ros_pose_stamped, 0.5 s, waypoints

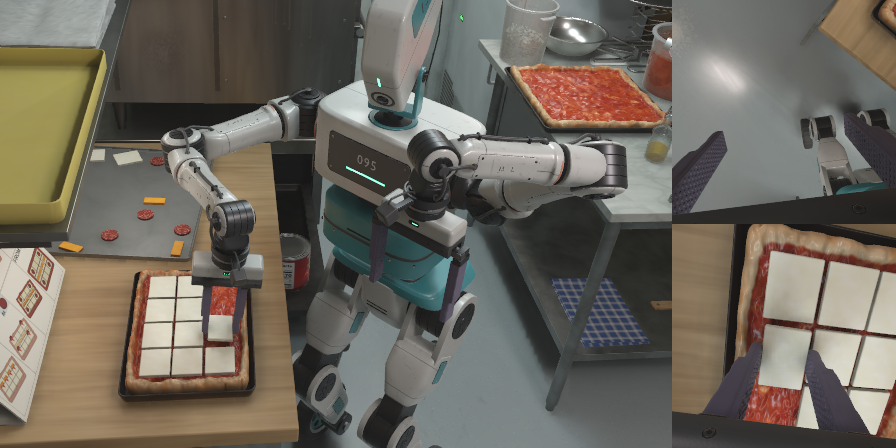R 496 -68 60, 8 -8 -99, 72 -69 11, 48. L 406 287 303, 0 0 -100, 0 -100 0, 128. Base. Camera 1241 739 1114, -65 -48 -59, -63 77 7
right_pose: {position: {x: 0.4960, y: -0.0675, z: 0.0604}, orientation: {x: 0.918, y: 0.393, z: 0.023, w: 0.052}}
right_gripper: {position: 0.0478}
left_pose: {position: {x: 0.4065, y: 0.2868, z: 0.3034}, orientation: {x: -1.000, y: 0.000, z: -0.001, w: 0.001}}
left_gripper: {position: 0.1280}
base: {forward: 0.0000, left: 0.0000, turn_left: 0.000}

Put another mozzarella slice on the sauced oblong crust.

right_pose: {position: {x: 0.4958, y: -0.0682, z: 0.0498}, orientation: {x: 0.918, y: 0.392, z: 0.024, w: 0.051}}
right_gripper: {position: 0.0598}
base: {forward: -0.0001, left: 0.0000, turn_left: 0.000}
